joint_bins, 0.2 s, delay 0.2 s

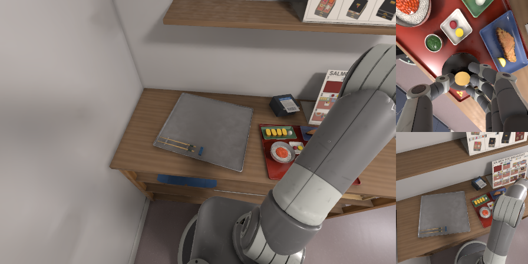R joints 18 34 -31 98 4 63 -41, 481 -372 117, 0 0 -100, 84 -54 0, 31, tips 0 -28 175, 30 22 177, 0 27 178, -30 21 177. Torso joints 747. Base. Camera 11 170 766, 56 11 -82, 19 -98 0

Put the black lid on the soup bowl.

128 129 129 129 129 126 128 28 128 128 128 128 128 128 128 128 128 128 128 128 128 128 128 128
